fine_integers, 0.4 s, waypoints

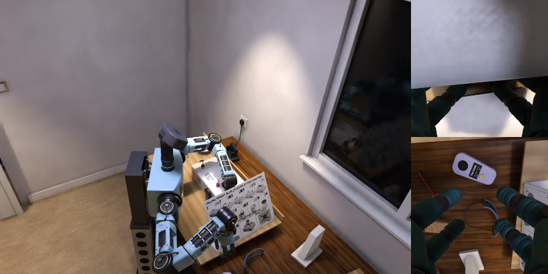R 328 -365 341, 0 -1 -100, -46 89 -1, 32, tips 19 -24 131, 19 24 131, -19 24 131, -19 -24 131. L 389 99 95, 0 0 -100, 92 38 0, 27, tips 19 22 131, 19 -22 131, -19 -21 131, -19 22 131. Base. Camera 213 -1211 1607, 2 80 -60, 100 0 3
32825,-36490,34073,-7411,30515,-95,3207,1854,-2421,13128,1857,2406,13148,-1857,2405,13087,-1857,-2391,13104,38895,9892,9468,-17476,-26106,57,2718,1858,2154,13057,1857,-2184,13100,-1857,-2148,13101,-1857,2235,13093,0,0,0

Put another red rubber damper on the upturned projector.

32845,-36439,34092,-7373,30530,53,3218,1851,-2417,13131,1857,2399,13153,-1857,2253,13049,-1857,-2251,13061,38912,9888,9407,-17465,-26098,63,89,1858,347,12462,1857,544,11999,-1857,502,12047,-1857,-468,12040,46,-72,-1
